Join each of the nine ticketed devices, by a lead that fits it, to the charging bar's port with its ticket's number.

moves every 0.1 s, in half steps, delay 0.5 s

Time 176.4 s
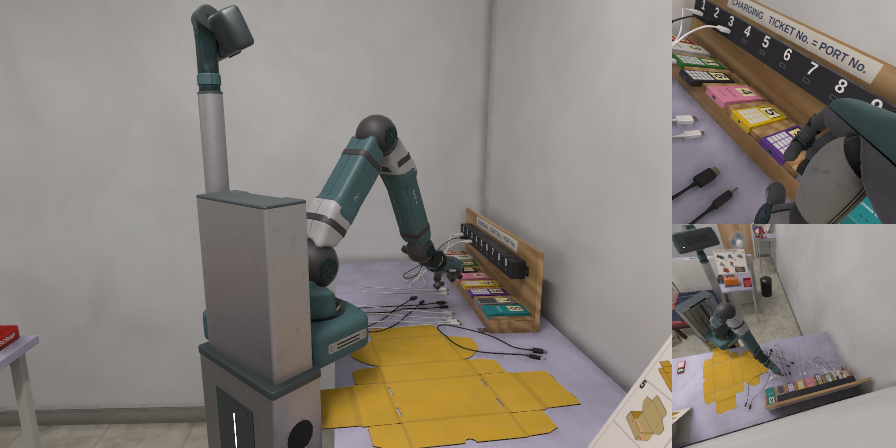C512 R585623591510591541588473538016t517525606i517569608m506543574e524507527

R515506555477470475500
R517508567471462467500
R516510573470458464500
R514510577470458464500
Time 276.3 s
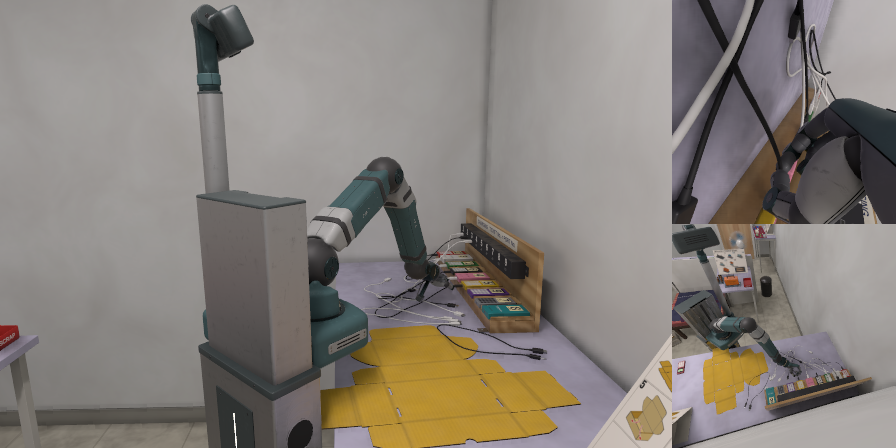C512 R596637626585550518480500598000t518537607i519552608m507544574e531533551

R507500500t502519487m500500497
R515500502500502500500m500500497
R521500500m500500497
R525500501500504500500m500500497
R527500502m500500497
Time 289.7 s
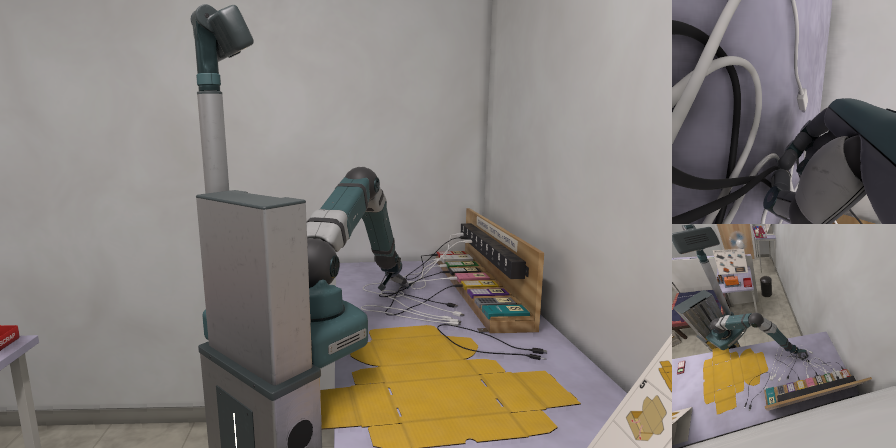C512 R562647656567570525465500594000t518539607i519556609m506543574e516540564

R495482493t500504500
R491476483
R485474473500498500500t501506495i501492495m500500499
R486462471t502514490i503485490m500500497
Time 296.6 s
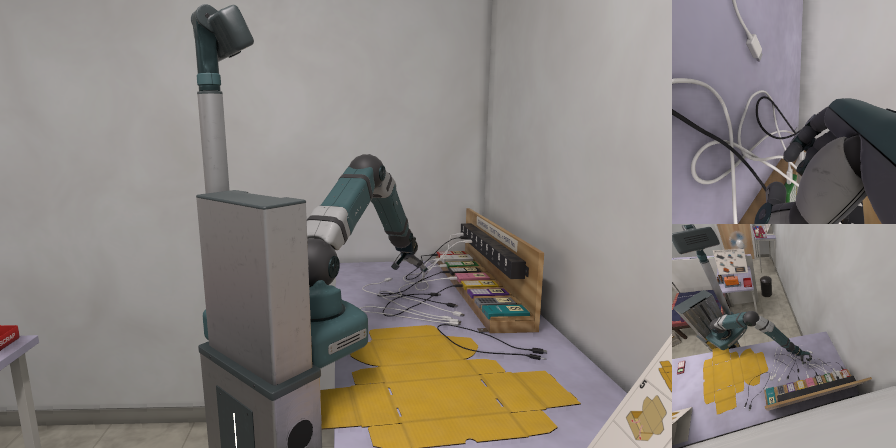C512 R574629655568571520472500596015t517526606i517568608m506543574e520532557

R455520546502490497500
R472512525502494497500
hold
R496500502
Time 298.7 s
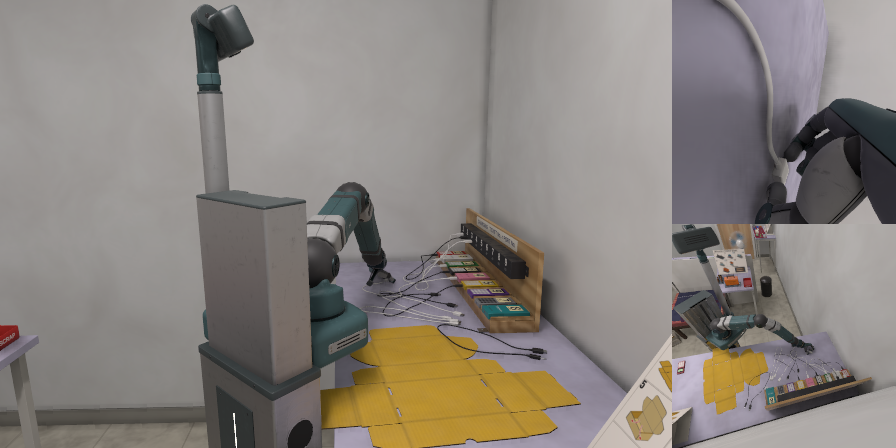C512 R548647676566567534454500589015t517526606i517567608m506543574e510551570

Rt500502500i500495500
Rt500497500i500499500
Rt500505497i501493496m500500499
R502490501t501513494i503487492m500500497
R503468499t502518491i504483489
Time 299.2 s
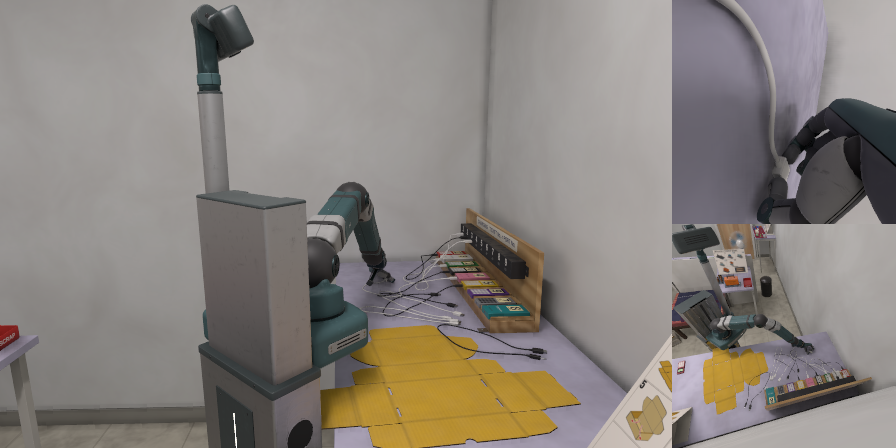C512 R548647676566567534454500589008t518530606i518563608m506543574e510551570

R506442497t501513494i502487492m500500497
R511424493500502500500t501510496i502488494m500500497
R520418489500504500500t500507497i502490495m500500497
R531420483500506500500i502490495m500500497
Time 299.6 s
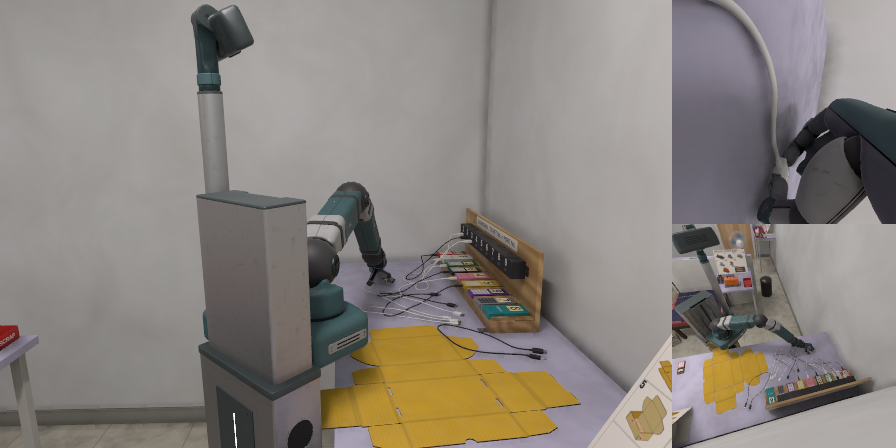C512 R548647676566567534454500589006t518531605i518560607m506543573e510551570

R538424478500506500500m500500497
R543428474500508500500
R546432471499508502500m500500497
R551432472500508500500
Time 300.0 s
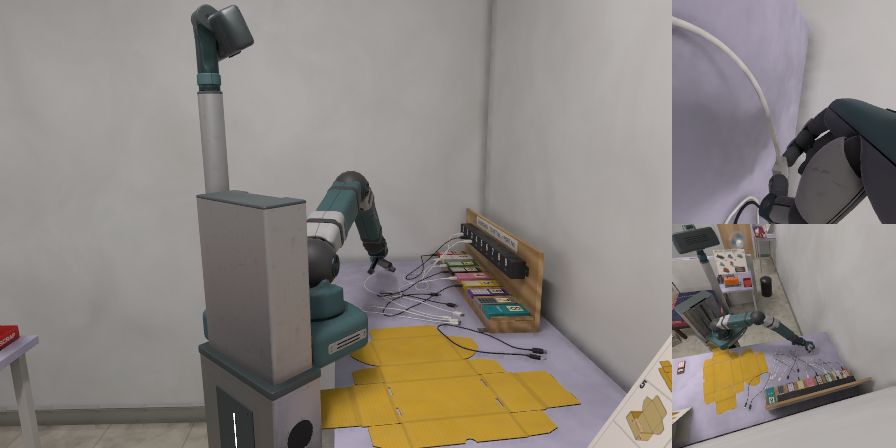C512 R550634675566567534455500589005t518532606i518560608m506544569e510543567

R561438475500510500500
R575446478500512500500m500501498
R588458484502514501500
R599468488502516501500
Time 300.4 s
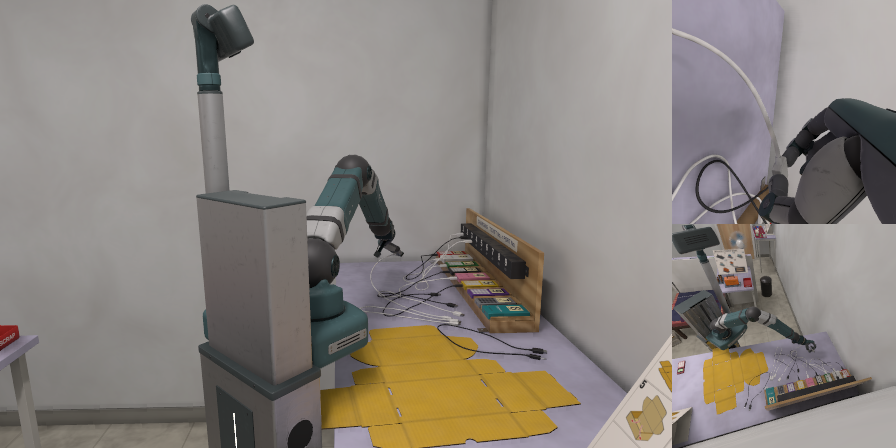C512 R558618670568567531459500591005t518533606i518560608m506544566e511532561

R606476487502516501500t500508496i502489494
R607478486502516501500t500510495i502487493
R603484485502516501500t500512494i503486491
R597494488502514501500t501514493i504484490
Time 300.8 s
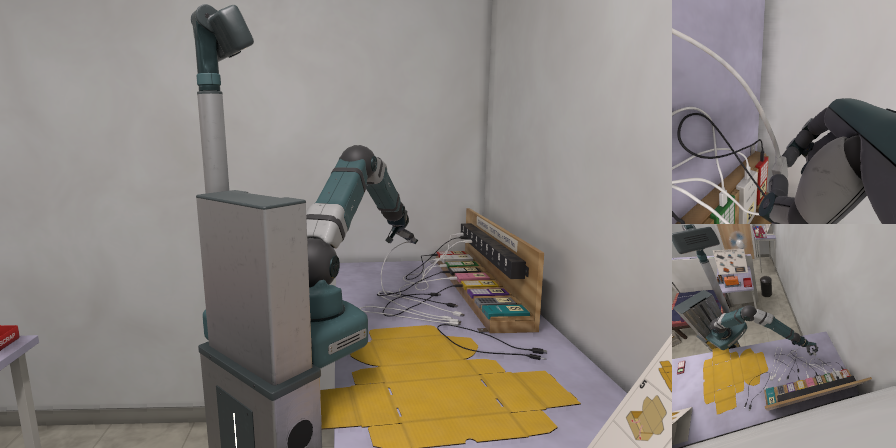C512 R572606665570567525466500594005t518533606i518560608m506544563e514525555

R585502493500512500500t501516492i504482489
R566508497501508498500t501517490i504481487
R540508498501504498500
Rt501516491i504482488
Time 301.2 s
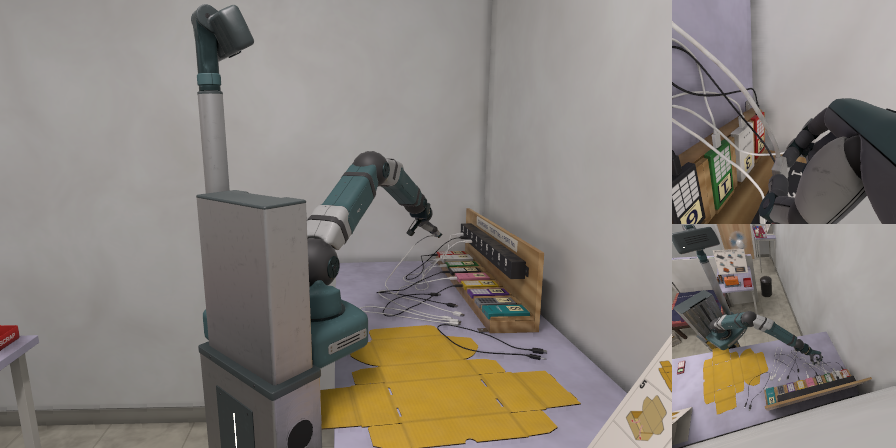C512 R594600662571568518478498597005t518533606i518560608m506545563e522530554

Rt500512494i502486491m500501499
Rt500507496i502489493
R500500500t500507497i502490494
R506510501500502500500
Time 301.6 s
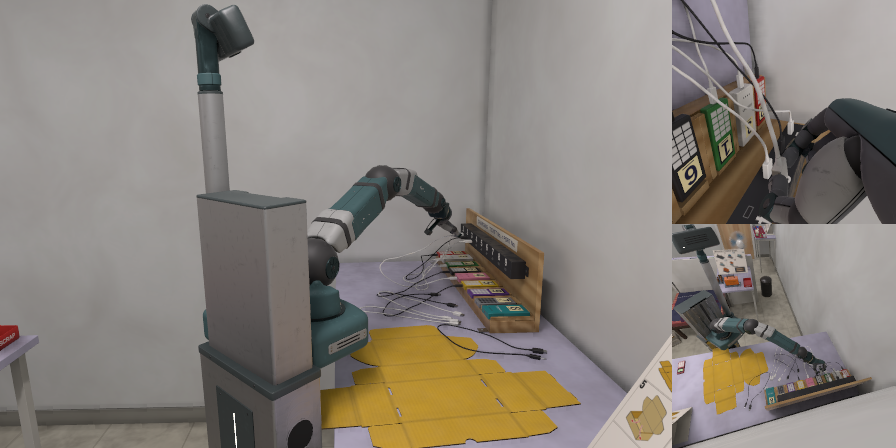C512 R610601660572568513485497599005t518533606i518560609m506545563e530539556

R515530502502504501500
R524544502502504504500
R533542503501506503500
R534532501502506501500
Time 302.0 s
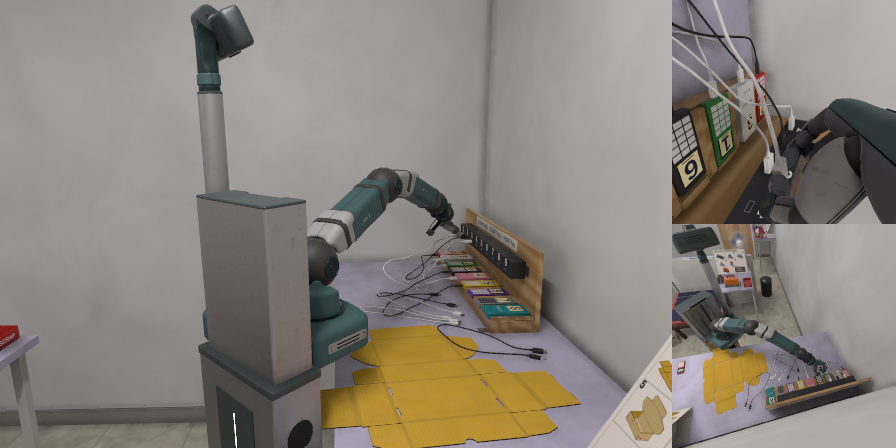C512 R611601660573568513485497599005t518533606i518560609m506545562e531541556

R531516502
R522504501500502500500
hold
R503498499
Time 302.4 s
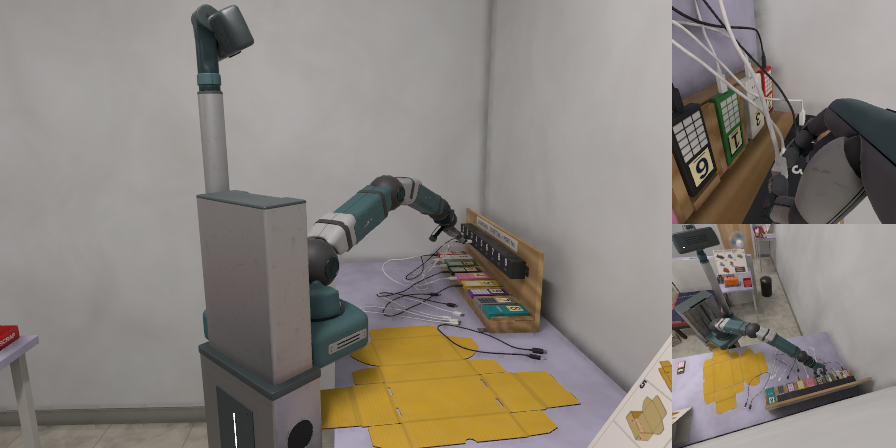C512 R615608661572569511488496599005t518533606i518560609m506546562e533546557

hold
hold
R504500500
R512500500500502500500
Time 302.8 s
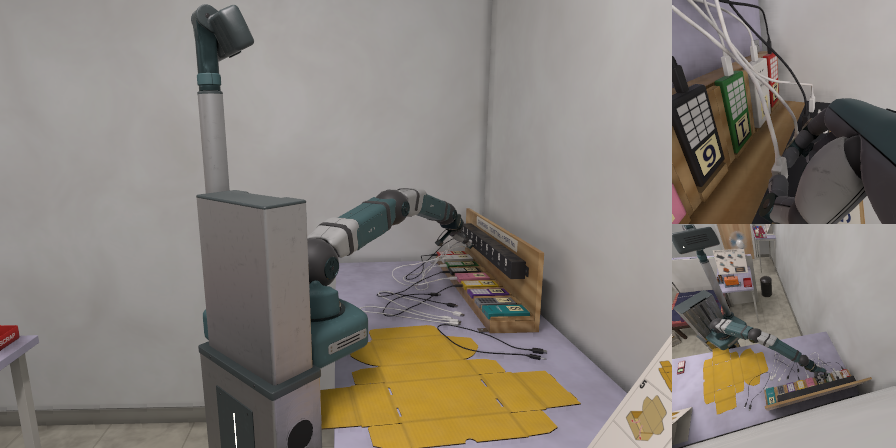C512 R621611661572569510491496599005t518533606i518560609m506546562e536556558

R514500499
R513500501
hold
R505500499t500509495i503488493m500500501
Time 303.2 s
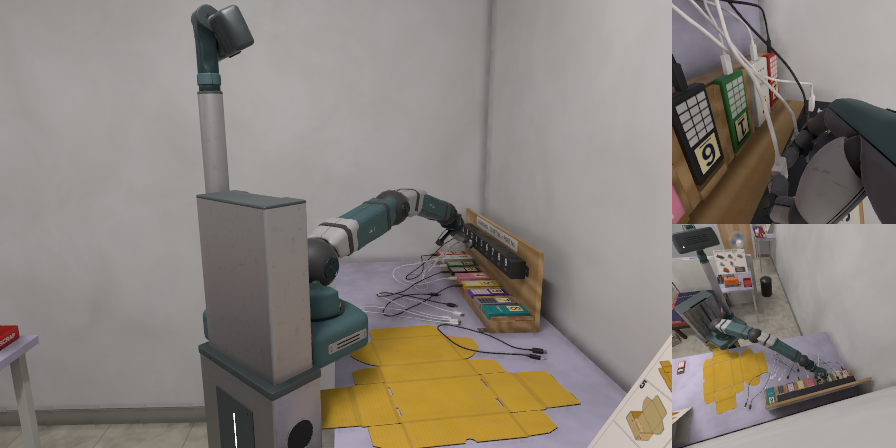C512 R621611661572569510491496599005t518533606i518560609m506546562e536556558

Rt500511494i503487492
Rt500513493i502485491
Rt500516491i501483489
R509502501502502501500t501518490i500482488
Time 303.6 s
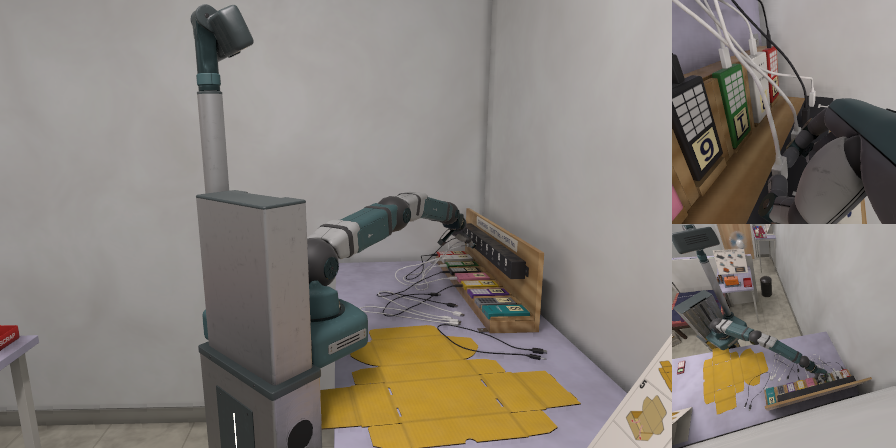C512 R623611661572569509491496600006t518532606i518560608m506546562e537560558

R515500502
hold
hold
hold
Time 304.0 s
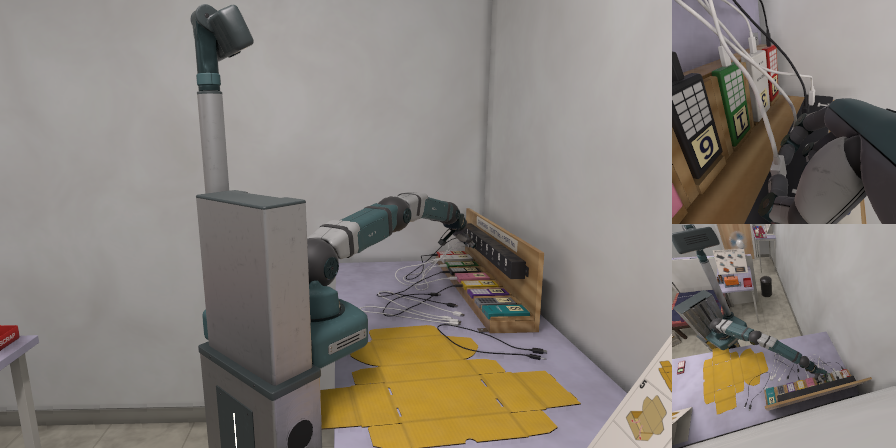C512 R623611661572569509491496600005t518532606i523559608m506546563e537561558

hold
R503502499t500511494i502488493
R500500500t500502499i500498499
Rt500498500i500502500
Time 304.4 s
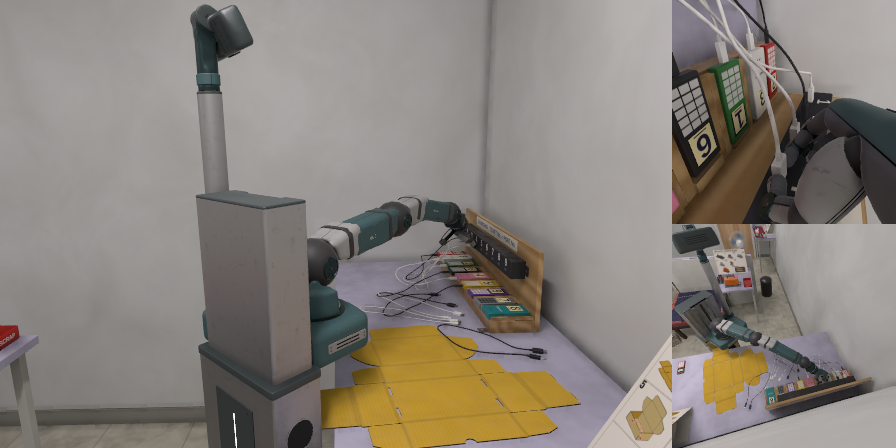C512 R625611661572569509492495600006t519532607i519560608m506546563e538564558

R498500499501500498500t500496500i500504500
R493500500502494488500t500494502i500504500
R484502500502486473500t500497500i500503500
R476504498502482460500i500502500m500499503
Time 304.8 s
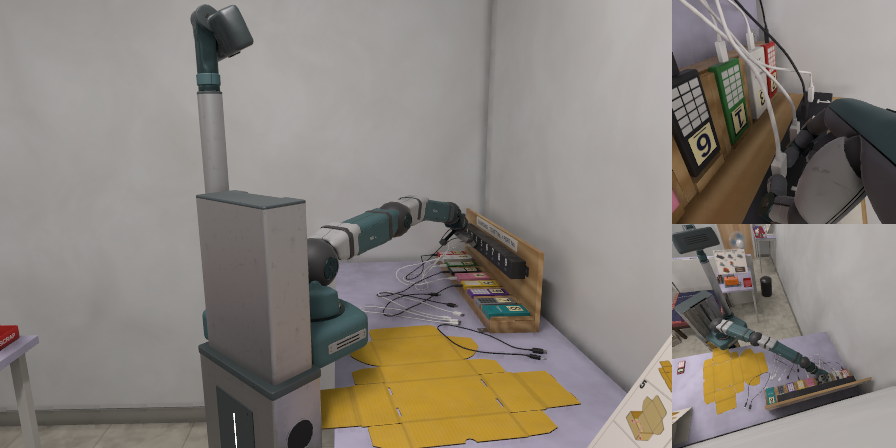C512 R625611661572569509492495600006t519532607i518560608m506546563e538564558

R471504497504480454500t499501499m500498507
R474504497502484460500m500498507
R480504498502490469500m500499507
R491502499501494482500i499500500m500500505
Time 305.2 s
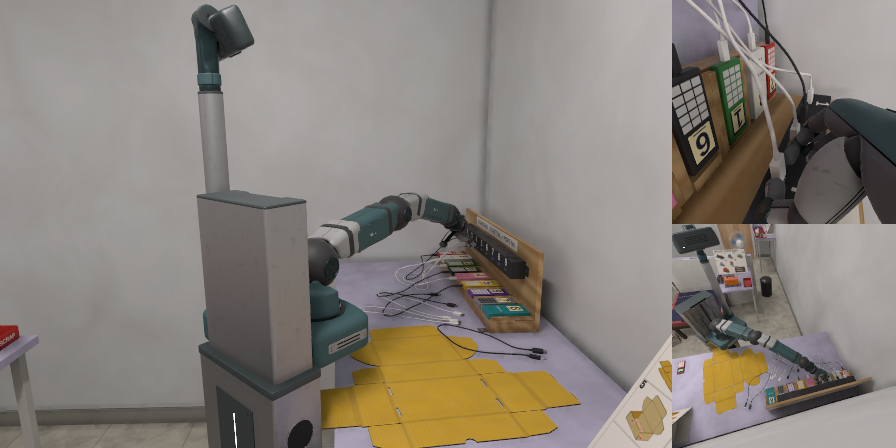C512 R624611661576564512489495599012t519528608i518564608m506546563e537560558

Rt499500500
hold
Rm500500501
Rt500505500i501495500
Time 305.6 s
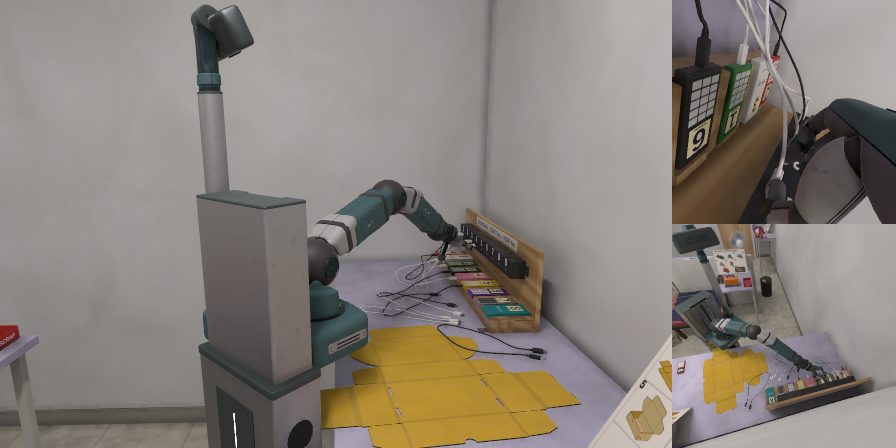C512 R619611661589539523475499597011t518528607i518565608m506543569e534549557

hold
Ri500495500
Rt500502500i500495500
Rt500502500i500495500
Rt500502500i501495500
Rt500503500i501495500
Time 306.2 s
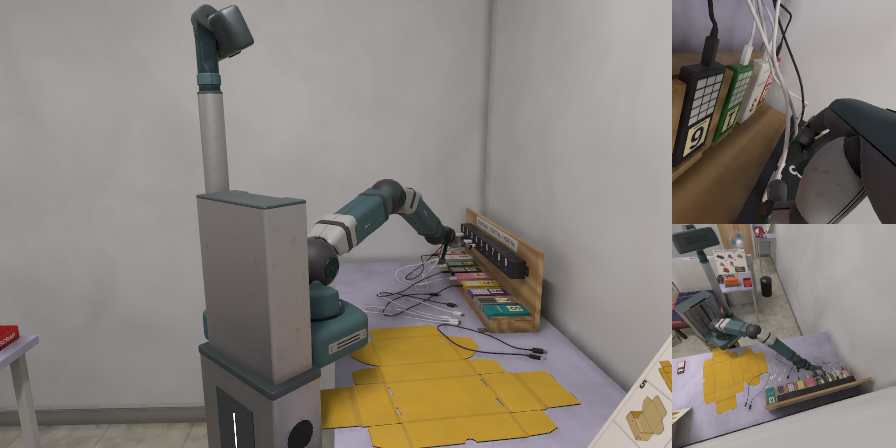C512 R618611661591534525474500597010t517529607i518564608m506543574e533548557

Rt500503500i501495500
Rt500503500i500495499
Rt500503500i500495499
Rt500503499i501495498
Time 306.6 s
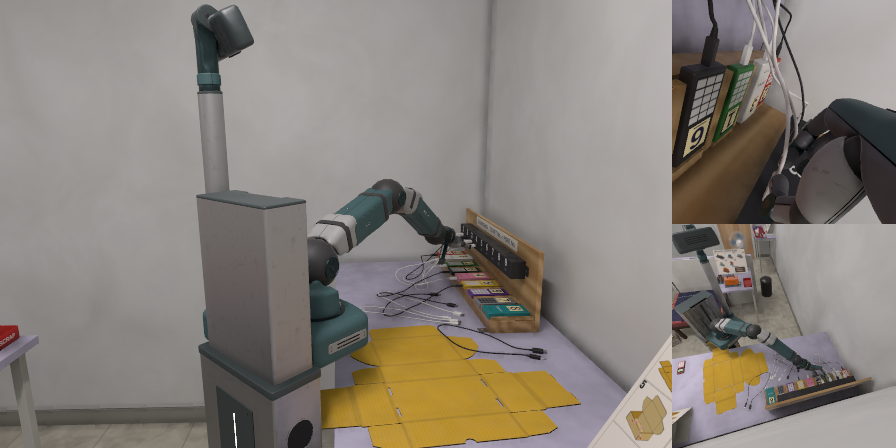C512 R618611661591534525474500597002t517533607i518558608m506543574e534548557

R509498501t500505499
R518500501500502500500t500501499i500499499
R525500501t501506497i501495497m500500499
R530500501500502500500t501510495i502491495m500500497
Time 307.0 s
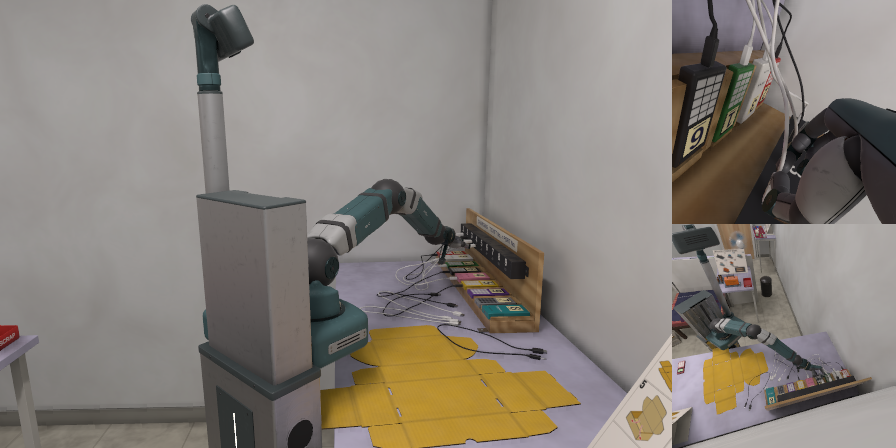C512 R618611661591534525474500597000t518537607i519552608m506543574e533548557

R533502503500502500500t501512494i502488493
R533502503500502500500m500500497
R533506503500502500500i502489495m500500497
Rm500500497
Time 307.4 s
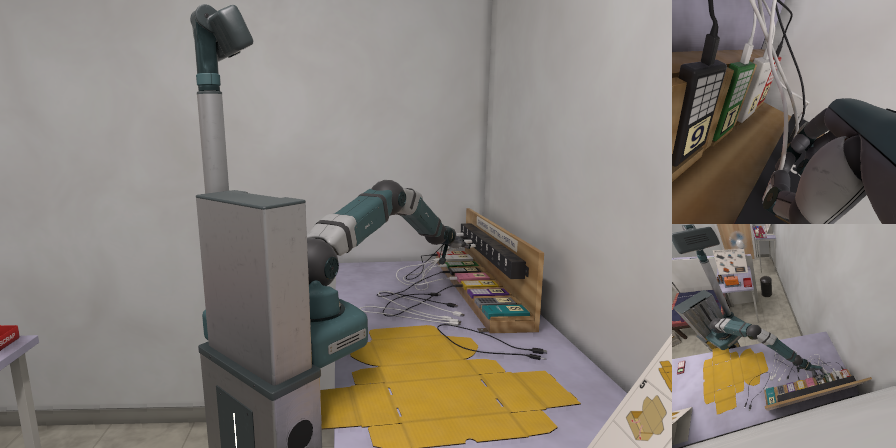C512 R619611661591534524474500597000t518538606i520551608m506543574e534549558

R528506504t501510498m500500497
R528506504502502501500t501509498m500500497
Rm500500497
Rm500500497
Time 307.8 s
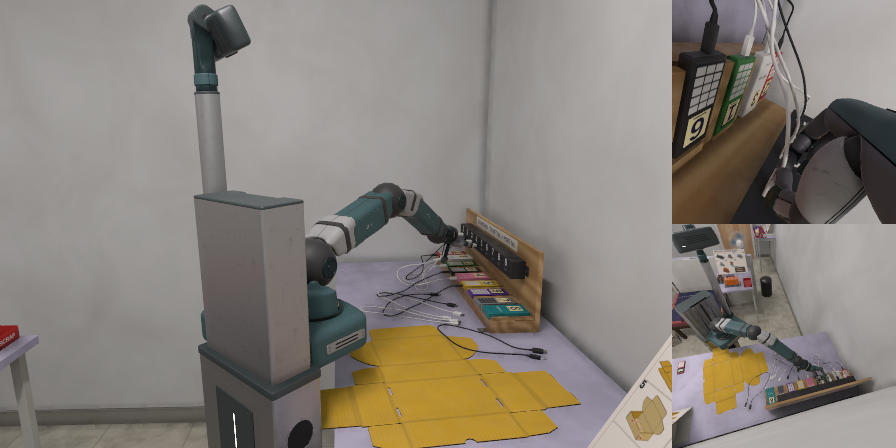C512 R621610661591534523475501597000t518539603i520551605m507543571e535551557

hold
R523504504t500503501i500495500m500500501
R519504504500500500500t500494504i499507503m500500506
R514502504t499489503i497514504
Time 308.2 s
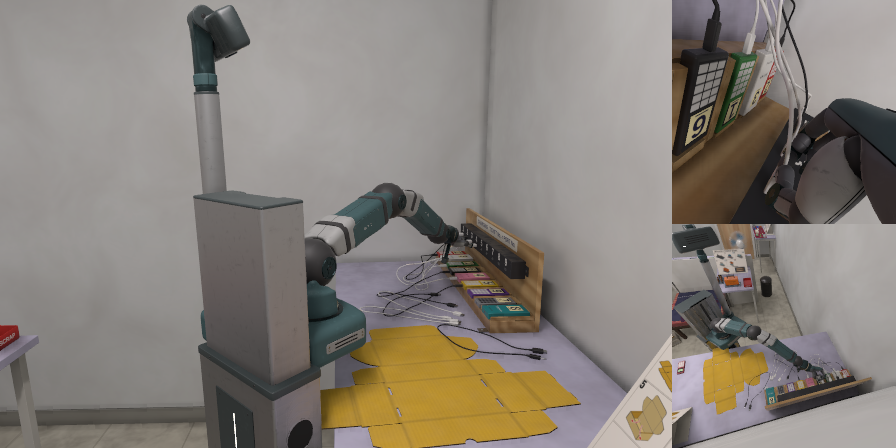C512 R621610661591534523476500597000t518541602i520552604m507544567e535551557

R510502503t499484506i497515505
R502502504t499481508i498513505m500500502
R496498507i498511505m500500502
R488484509500500504500t500497501i498511506m500500502
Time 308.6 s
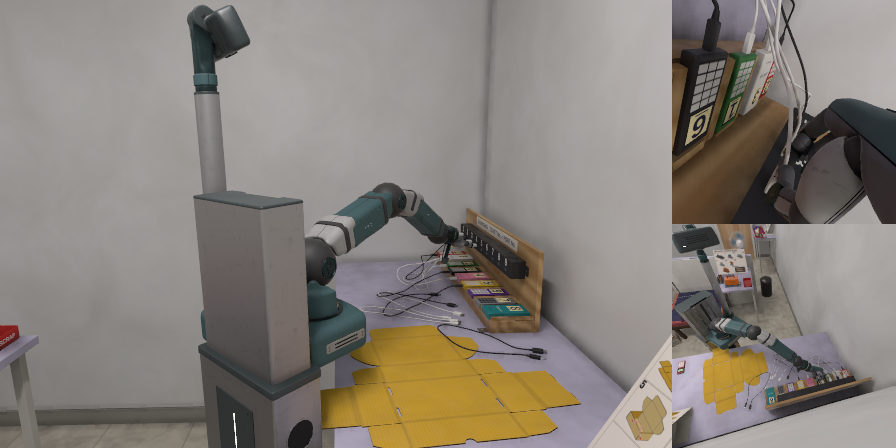C512 R621610661591534523476500597000t518541602i520552604m507543565e535551557

R482468508498500512500t500501499i498509505m500500503
R470460508493504533500t500502499i500499500
R466460508491510548500i501495498
R472468505490512545500t500501500i501494498
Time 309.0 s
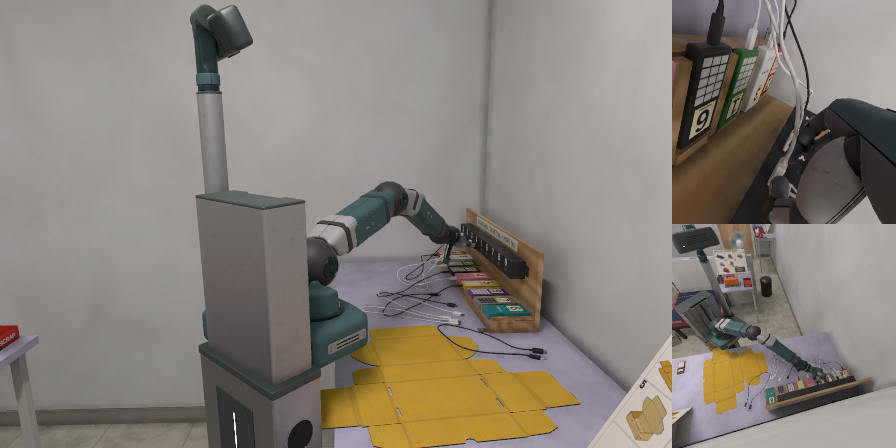C512 R623610659591534523476500597010t517528606i518563604m507543571e535550557

R480476502492510534500
R490488501495506520500
hold
R504500498
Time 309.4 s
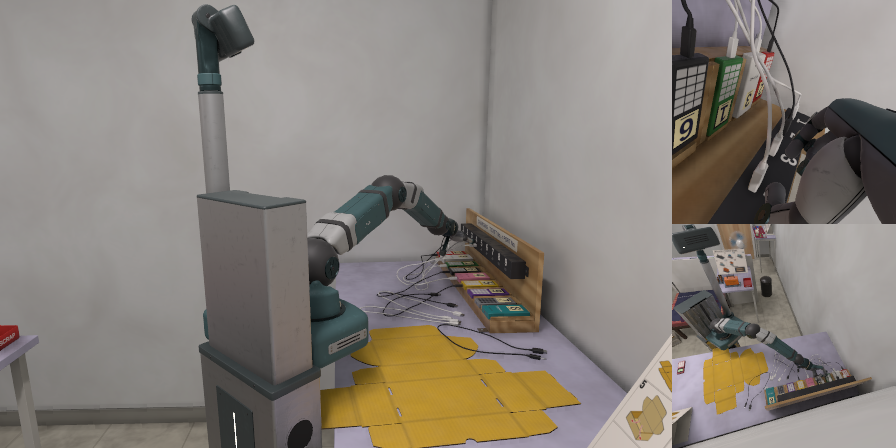C512 R619605661587545521477499597018t517525607i516573610m507543574e533545556

R502500497500500500500
hold
R498500499
R487502486
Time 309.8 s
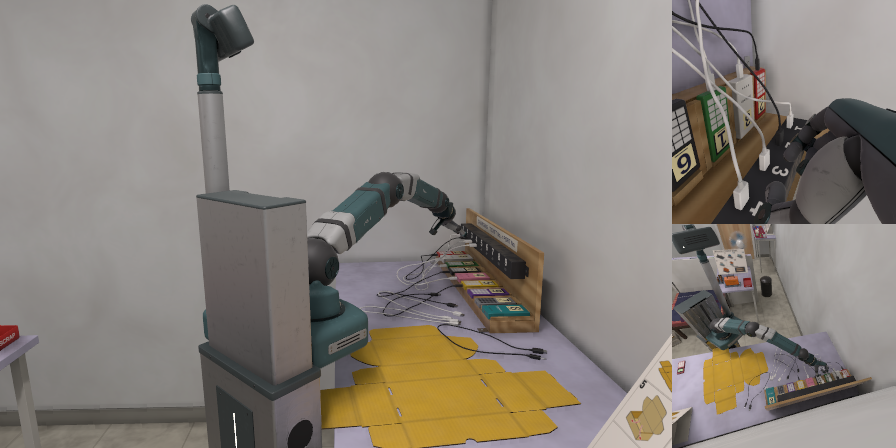C512 R613600661574567512484500599015t517526607i517568608m507543574e532544557

R472508468
R455518446499500502500
R443532435498500503500
R439546437500500504500
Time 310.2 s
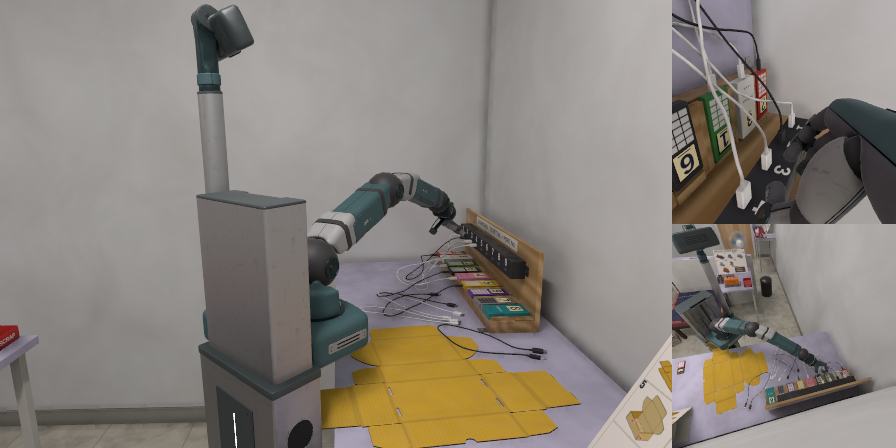C512 R613601661573567512484500599014t517526607i517568608m507543574e532544557

R441560443499500506500
R446574453498500508500
R451582465498500508500
R456588472498500508500
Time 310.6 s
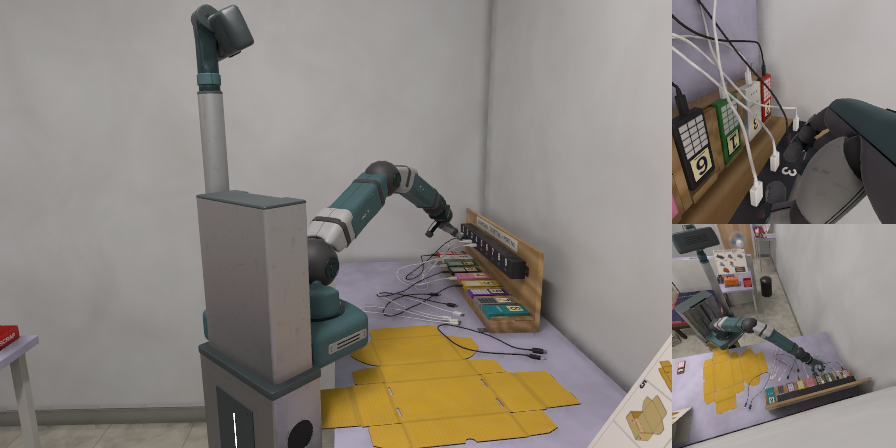C512 R608603655573567512484500599014t517526607i517568608m507543574e529534553

R460584477498500508500
R469566482499500506500
R479546488500500504500
R490524494
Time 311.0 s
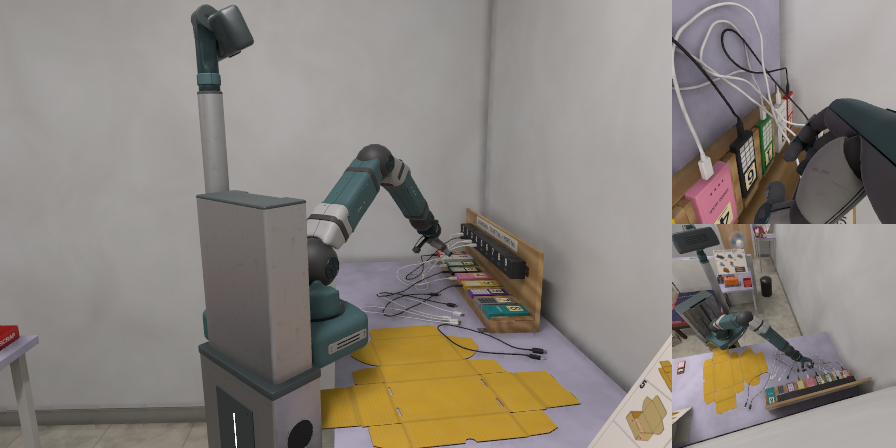C512 R595615643570570512484499599014t517526607i517568608m507543574e525525549

R497508498499500502500
hold
hold
R501514491
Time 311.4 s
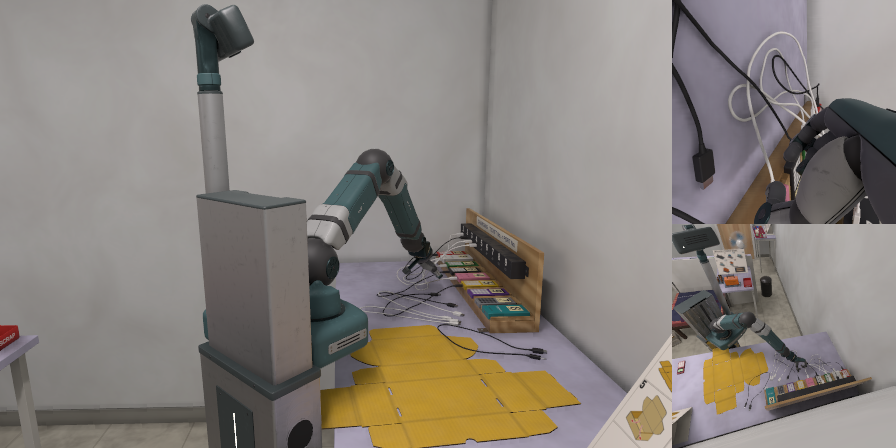C512 R586632637567574511484500599014t517526607i517568608m507543574e525528552

R498530483
R498540483500502500500
R499544486
R500540493
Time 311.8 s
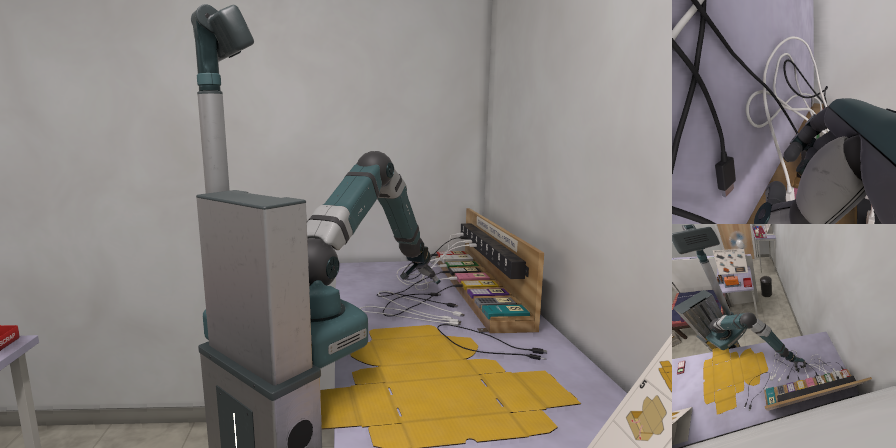C512 R585636637566574510485500599014t517526607i517568608m507543574e525529553

R501532498
R500518500
hold
Rt500498500i500499500
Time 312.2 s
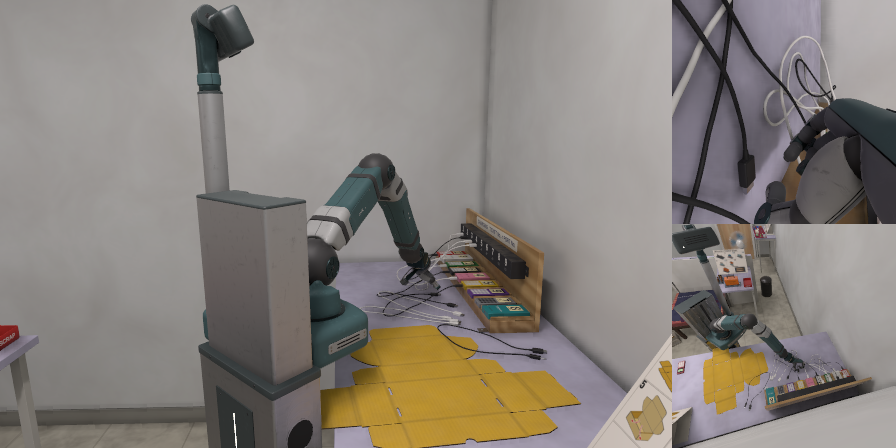C512 R584641634566574510485500599014t517526607i517568608m507543574e526532553

Rt500501499i501496499m500500499
Rt500504498i501494498m500500497
Rt501508498i502492497
R500498500t501510497i501490496m500500497
